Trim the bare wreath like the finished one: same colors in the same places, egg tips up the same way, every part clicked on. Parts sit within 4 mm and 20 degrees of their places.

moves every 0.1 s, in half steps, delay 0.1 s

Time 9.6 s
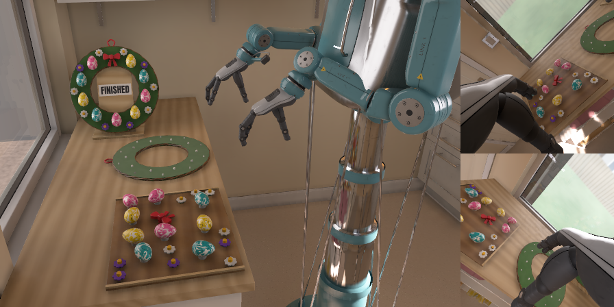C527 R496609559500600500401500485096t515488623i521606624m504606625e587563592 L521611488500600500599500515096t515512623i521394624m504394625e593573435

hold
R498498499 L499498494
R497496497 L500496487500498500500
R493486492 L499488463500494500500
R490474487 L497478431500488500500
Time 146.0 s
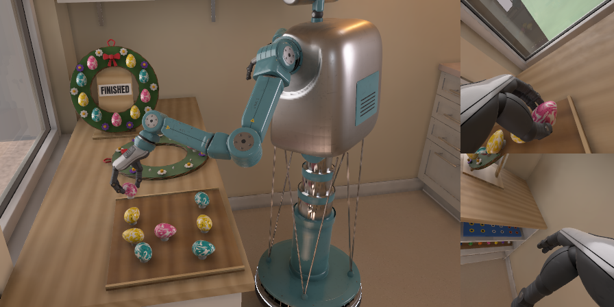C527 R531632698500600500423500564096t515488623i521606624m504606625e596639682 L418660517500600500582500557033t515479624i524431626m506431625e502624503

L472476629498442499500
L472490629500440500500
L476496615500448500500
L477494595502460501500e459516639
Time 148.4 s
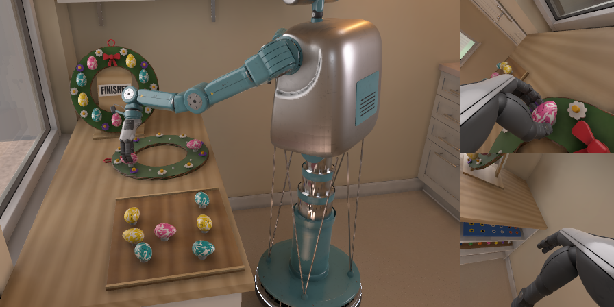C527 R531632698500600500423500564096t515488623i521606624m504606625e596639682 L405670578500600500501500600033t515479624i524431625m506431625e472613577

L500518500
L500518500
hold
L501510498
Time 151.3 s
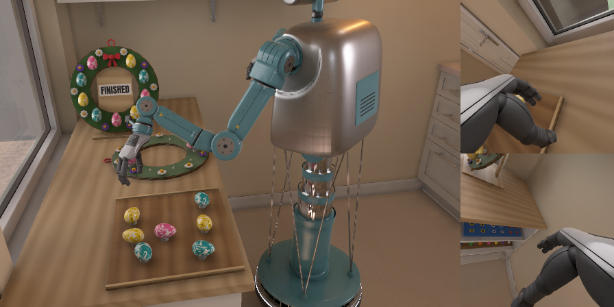C527 R531632698500600500423500564096t515488623i521606624m504606625e596639682 L422662517500600501547499588062t515492624i524415625m506415625e501638525

L538500358499532502500
L539500359497532500500
L539500359498532499500
L538500358500530500500
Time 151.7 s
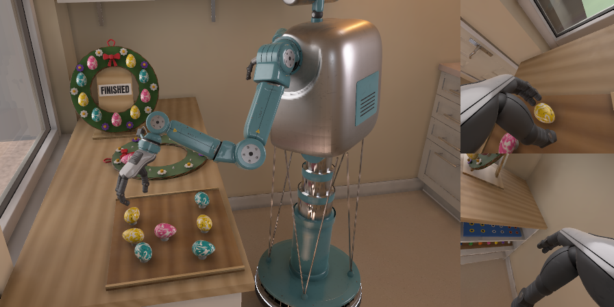C527 R531632698500600500423500564096t515488623i521606624m504606625e596639682 L429661492500600500564500577062t515492624i524415625m506415625e516635509

L537500360500530500500
L538500364500530500500e543458444
L537500373499530502500
L529502397499524502500
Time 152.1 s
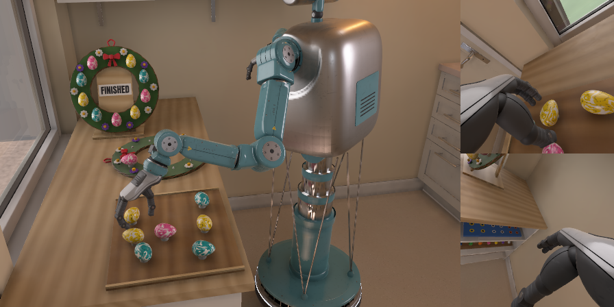C527 R531632698500600500423500564096t515488623i521606624m504606625e596639682 L437661463500600501579499561062t515492624i524415625m506415625e525627497

L520508428499516502500
L509512464498508499500
L504516485
hold
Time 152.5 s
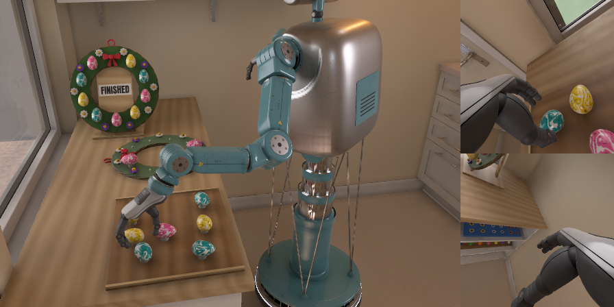C527 R531632698500600500423500564096t515488623i521606624m504606625e596639682 L441663450500600500585500552062t515492624i524415625m506415625e525624494

hold
hold
hold
hold
L502512501t500495500i500505500m500505500
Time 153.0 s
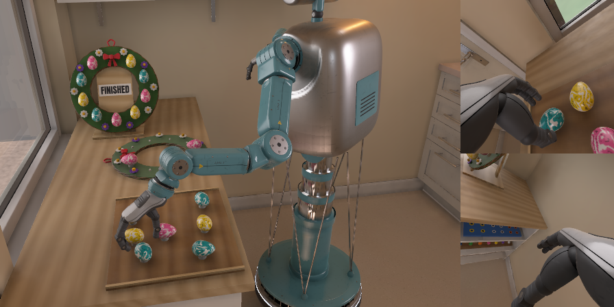C527 R531632698500600500423500564096t515488623i521606624m504606625e596639682 L441664450500600500585500552062t515492624i524415625m506415625e525624494

L500522503
L502530501t500495500i500505500m500505500
L500532500t500496500i500505500m500505500
L500526500t500496500i500505500m500505500
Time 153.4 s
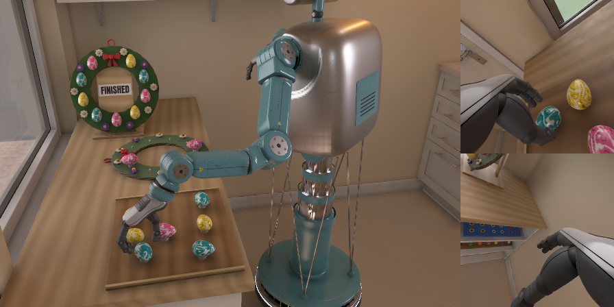C527 R531632698500600500423500564096t515488623i521606624m504606625e596639682 L441669450500600500585500553050t516486624i524421625m506421625e525625496

L500516500t500496500i500505500m501505500
Lt500496500i500505500m501505500
L500502500t500496500i500505500m500505500
Lt499496500i500505500m500505500
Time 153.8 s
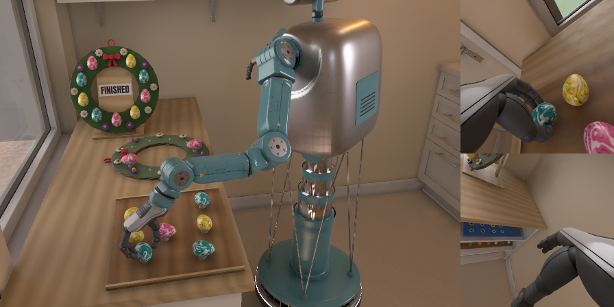C527 R531632698500600500423500564096t515488623i521606624m504606625e596639682 L441671450500600500585500552039t516482624i524427625m507427625e525626496

Lt499496500i500505500m500505500
Lt500501500i500501500m500506500
L499498502t501490498i499505499m500504498
L499484502t502478495i498509498m499508497
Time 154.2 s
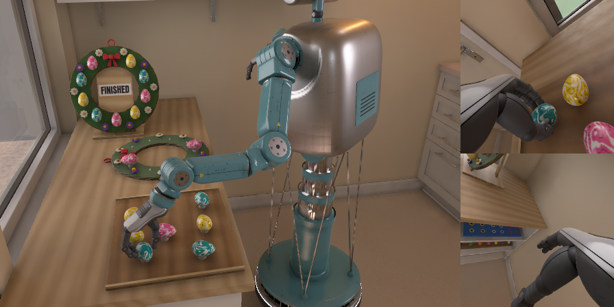C527 R531632698500600500423500564096t515488623i521606624m504606625e596639682 L441671450500600500585500552036t515482625i524430626m507431626e525626496

L499468507500504500500t503469491i498514496m499511495
L497446526500514500500m499512495
L493434553500526500500i499516496m500514495
L488438591500542500500t502472492
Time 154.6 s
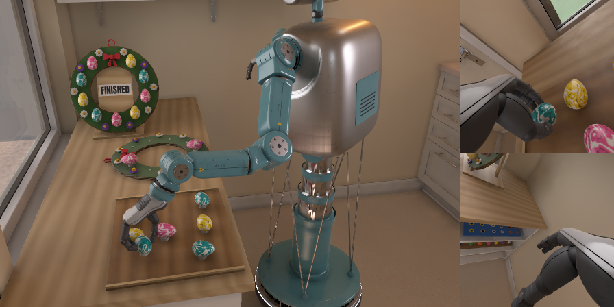C527 R531632698500600500423500564096t515488623i521606624m504606625e596639682 L440661456500600500590500544032t516478624i524430625m506431625e527624495

L484454621500556500500
L482476640502566501500
L481492647503570500500
L481500650501570498500
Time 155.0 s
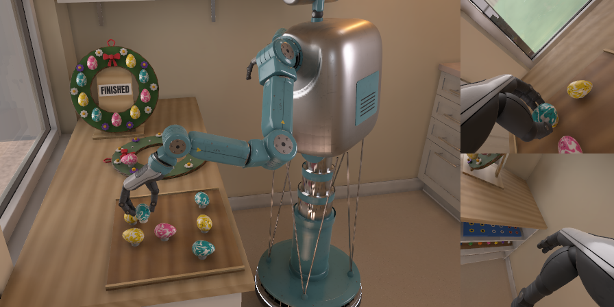C527 R531632698500600500423500564096t515488623i521606624m504606625e596639682 L437655479500600499600500508032t515479624i525431626m507431625e529624494

L479500650501570498500
L479500650503570500500
L480502649503570500500
L480502651503572500500
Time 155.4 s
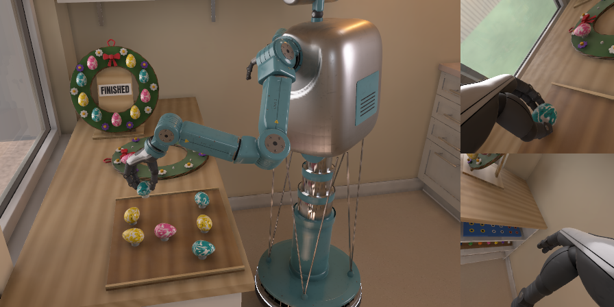C527 R531632698500600500423500564096t515488623i521606624m504606625e596639682 L433655510500600499592500460032t515479624i525431626m507431625e521623495

L479500650503572500500
L479500650502570501500
L480500649502570501500
L481502647501568498500
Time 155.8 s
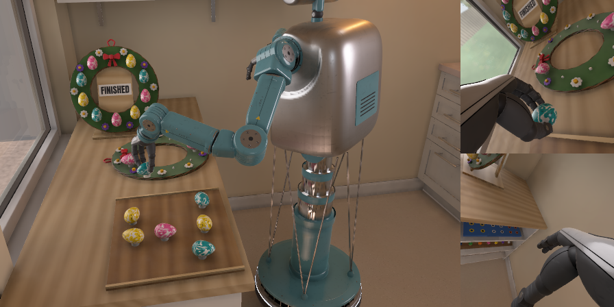C527 R531632698500600500423500564096t515488623i521606624m504606625e596639682 L428655540500600499561500421032t515479624i525431626m507431625e504619498

L480502636501564498500
L483514607502550501500
L488528575502536501500
L494536542502520501500
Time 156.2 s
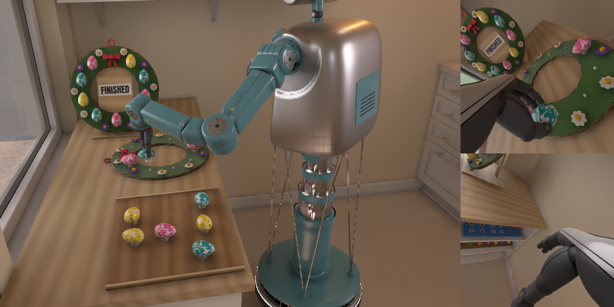C527 R531632698500600500423500564096t515488623i521606624m504606625e596639682 L425657565500600499524499403032t515479624i525431626m507431625e488616508

L497532516
L499520502
L500508500
hold
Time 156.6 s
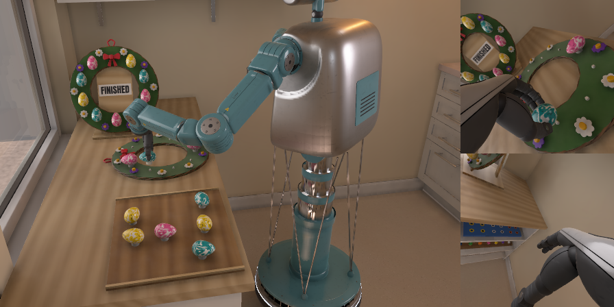C527 R531632698500600500423500564096t515488623i521606624m504606625e596639682 L424663569500600500518500402032t515479624i525431626m507431625e487618510

hold
hold
L500510500
L499520502t503471491
L499526502
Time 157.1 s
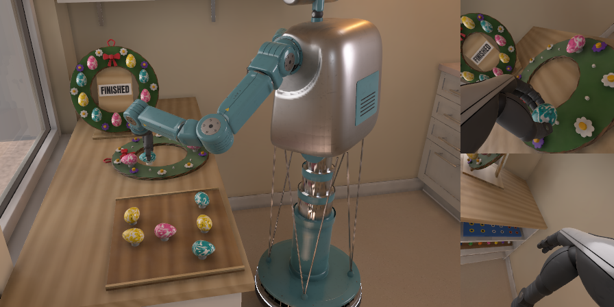C527 R531632698500600500423500564096t515488623i521606624m504606625e596639682 L424664569500600500519500402032t515479624i525431626m507431625e487619511

L499522502
L500518500
L500514500
L500514500
